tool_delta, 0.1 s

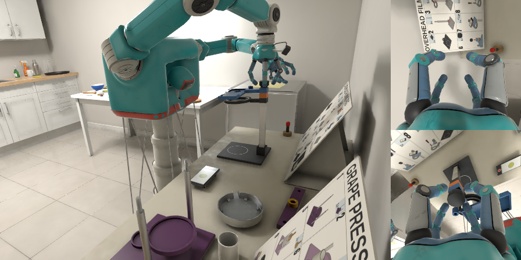R 238 143 868, 1 100 0, -97 1 24, 45, tips 0 -29 123, 30 0 123, 0 29 123, -29 0 123. L 404 168 1114, 41 59 -69, -89 43 -15, 56, tips 0 34 123, 35 0 123, 0 -35 123, -35 0 123. Base. Camera 441, -2 34 94, 100 6 0

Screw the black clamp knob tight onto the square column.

R500500500500500447499t500500500i500500500m500500500r501500500 L500500500500500500501t500499500i500500500m500500500r500500500 B500500500
